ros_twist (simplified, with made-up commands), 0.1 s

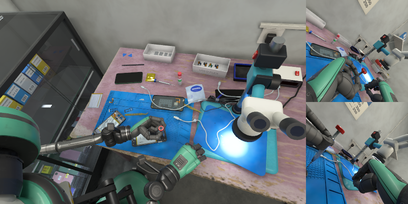R 494 47 50, 61 10 -79, 76 24 61, 0, tips 13 40 123, 22 48 125, 4 50 125, -12 51 122, -28 53 109. L 427 147 94, 59 -80 -11, -80 -59 1, 0, tips 18 -38 106, 20 -54 107, 7 -45 63, -10 -43 56, -22 -41 51. Camera 362 -77 694, 13 52 -84, 88 -45 -15

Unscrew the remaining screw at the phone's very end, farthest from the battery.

right_twist: {linear: {x: 0.000, y: 0.000, z: 0.000}, angular: {x: 0.00, y: 0.00, z: 0.00}}
right_gripper: {position: 0.000}
right_thumb: {thumb_x: 0.000, thumb_y: 0.000, thumb_z: 0.000}
right_index: {index_x: 0.000, index_y: 0.000, index_z: 0.000}
right_middle: {middle_x: 0.000, middle_y: 0.000, middle_z: 0.000}
right_ring: {ring_x: 0.000, ring_y: 0.000, ring_z: 0.000}
right_little: {little_x: 0.000, little_y: 0.000, little_z: 0.000}
left_twist: {linear: {x: -0.009, y: -0.007, z: 0.002}, angular: {x: -0.01, y: 0.00, z: -0.73}}
left_gripper: {position: 0.000}
left_thumb: {thumb_x: 0.000, thumb_y: 0.000, thumb_z: 0.000}
left_index: {index_x: 0.000, index_y: 0.000, index_z: 0.000}
left_middle: {middle_x: 0.000, middle_y: 0.000, middle_z: 0.000}
left_ring: {ring_x: 0.000, ring_y: 0.000, ring_z: 0.000}
left_little: {little_x: 0.000, little_y: 0.000, little_z: 0.000}
